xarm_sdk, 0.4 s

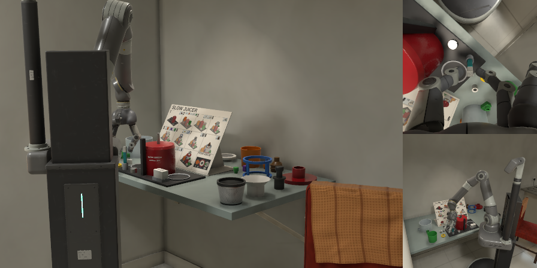R 454 -95 853, 0 0 -100, 26 97 0, 25, tips 0 -25 176, 30 125 157, 0 23 178, -30 125 157. Base. Camera -1870 -289 1317, 98 -6 -17, -6 -100 -1
arm.set_servo_cartesian([453.9, -95.2, 852.8, 179.8, -0.1, 165.0])
arm.set_gripper_position(142)
arm.move_thumb(0.0, -25.4, 176.1)
arm.move_index(30.3, 124.7, 157.0)
arm.move_middle(0.0, 23.3, 178.2)
arm.move_ring(-30.3, 124.6, 157.1)
base.move(0.0, 0.0, 0.0)

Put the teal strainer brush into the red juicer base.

arm.set_servo_cartesian([453.8, -94.4, 834.4, 179.8, 0.1, 165.0])
arm.move_thumb(0.0, -25.5, 176.0)
arm.move_index(30.3, 124.2, 157.4)
arm.move_middle(0.0, 23.4, 178.1)
arm.move_ring(-30.3, 124.8, 157.5)
